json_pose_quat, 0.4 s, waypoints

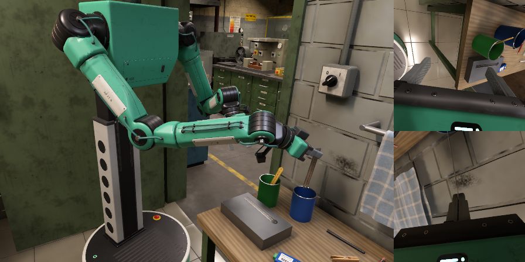R 781 106 246, 53 72 -44, -76 64 11, 0. L 478 169 154, 45 -17 -88, 82 -31 48, 110. Base. Camera 973 -672 578, -61 71 -35, 75 66 3
{"right": {"position": [0.781, 0.106, 0.246], "rotation": [0.457, -0.332, 0.781, 0.268], "gripper": 0.000}, "left": {"position": [0.478, 0.169, 0.154], "rotation": [0.205, 0.797, 0.550, 0.141], "gripper": 0.110}, "base": [0.000, 0.000, 0.000]}

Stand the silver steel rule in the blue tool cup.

{"right": {"position": [0.790, 0.109, 0.180], "rotation": [0.455, -0.321, 0.785, 0.271]}, "left": {"position": [0.478, 0.169, 0.155]}}
